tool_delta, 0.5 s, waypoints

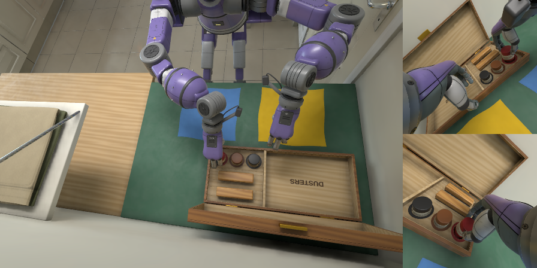R -66 758 199, 0 100 0, -13 0 -99, 33, tips 15 23 124, 24 72 125, 6 71 125, -10 42 56. L 128 707 246, 0 100 0, 29 0 96, 45, tips 15 -16 124, 24 -77 126, 6 -77 125, -10 -41 66. Base. Camera 838, -16 92 35, 99 17 0

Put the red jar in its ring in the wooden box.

R499499510500498499485t501524493i499487497m499487496r499501500 L500500500500500500501t500500500i500500500m500501500r500500500 B500500500
